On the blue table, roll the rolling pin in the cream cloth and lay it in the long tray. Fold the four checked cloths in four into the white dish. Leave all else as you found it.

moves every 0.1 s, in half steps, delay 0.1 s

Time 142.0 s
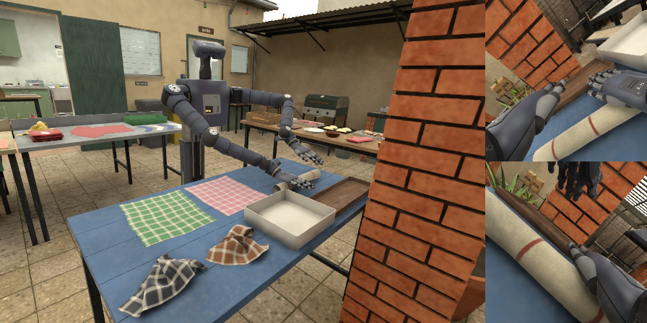C518 R574632528538589474573454450028t550605575i527644597m504654602r482645597l460623585e463569550 L585605558518597482434525571030t556396574i527357597m504347602r483355597l460377585e573529655

Rt500500499 L490500498502498501500
Rt499501500 L498502499
hold
hold
Rt501499500
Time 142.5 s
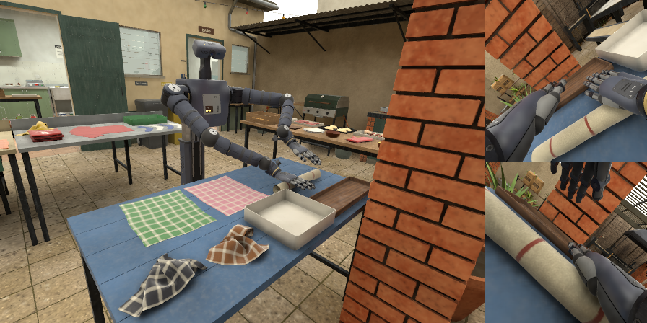C518 R574632529538589474573454450028t550606574i527644597m504654602r482645597l460623585e463569550 L584605557518597483433525570030t556396574i527357597m504347602r483355597l460377585e573528654

hold
Rt503499500 Lt501501501i500501501
Rt502500500 Lt516514508i498507508m500504504r500501501
Rt501500500 Lt522541526i497515515m500516513r501509509l501502503
Rt499500500 Lt506570542i495530523m500533520r503522518l504505506
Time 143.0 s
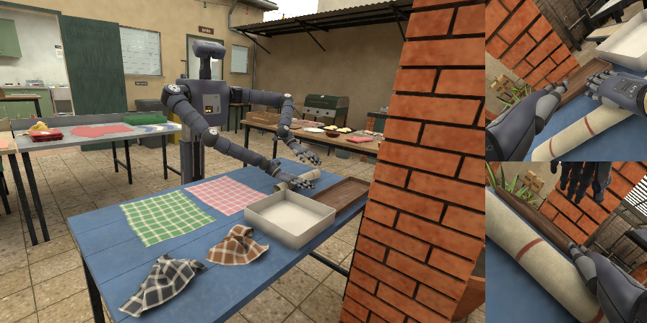C518 R574632528538589474573454450028t552605574i527644597m504654602r482645597l460623585e463569550 L584605557518597483433525570044t575422591i524368609m504358612r483361603l461378587e573528654

Lt465587541i496530519m500534516r504527519l508511511
Lt445575524m500524509r503522512l510516514
Lt455547506m500515503r502517507l507512510
Lt478522497
Lt490508497l501503502
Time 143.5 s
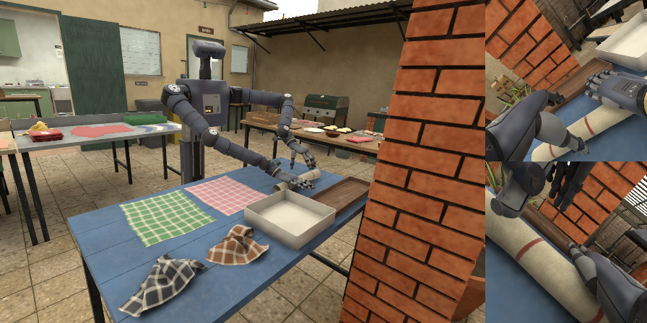C518 R574632528538589474573454450028t551605574i527644597m504654602r482645597l460623585e463569550 L584605557518597483433525570096t522510624i521394624m504393625r487391621l471395602e573528654

Lt493503499l501500500
hold
Lt498500500
hold
Lt500492501i500512501m500508500r500508500l500505503
L501504498t500485501i500516501m500512500r500513500
